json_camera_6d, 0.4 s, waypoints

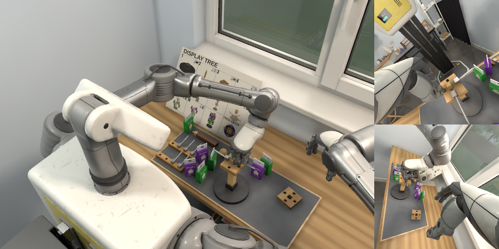R 383 113 1033, 4 69 72, -19 -70 68, 81, tips 11 2 134, 26 100 135, 7 100 135, -11 44 71. L 181 120 1230, 6 70 71, 66 -56 50, 2, tips 16 -38 134, 17 -63 135, 7 -48 68, -11 -47 60. Base. Camera 1192, -5 -69 -72
{"right": {"position": [0.383, 0.113, 1.033], "rotation": [-0.981, 0.167, -0.099, -0.189, -0.704, 0.685], "gripper": 0.081, "thumb": [0.011, 0.002, 0.134], "index": [0.026, 0.100, 0.135], "middle": [0.007, 0.100, 0.135], "ring": [-0.011, 0.044, 0.071]}, "left": {"position": [0.181, 0.120, 1.230], "rotation": [-0.750, -0.438, 0.496, 0.659, -0.564, 0.497], "gripper": 0.002, "thumb": [0.016, -0.038, 0.134], "index": [0.017, -0.063, 0.135], "middle": [0.007, -0.048, 0.068], "ring": [-0.011, -0.047, 0.060]}, "base": [0.000, 0.000, 0.000]}

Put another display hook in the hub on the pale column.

{"right": {"position": [0.382, 0.113, 1.033], "rotation": [-0.981, 0.167, -0.098, -0.189, -0.703, 0.686], "gripper": 0.082, "thumb": [0.011, 0.001, 0.133], "index": [0.026, 0.100, 0.135], "middle": [0.007, 0.100, 0.135], "ring": [-0.011, 0.044, 0.070]}, "left": {"position": [0.182, 0.132, 1.242], "rotation": [-0.750, -0.436, 0.498, 0.659, -0.566, 0.496], "gripper": 0.000, "thumb": [0.016, -0.050, 0.130], "index": [0.019, -0.050, 0.131], "middle": [0.007, -0.048, 0.068], "ring": [-0.011, -0.046, 0.061]}, "base": [0.000, 0.001, 0.000]}
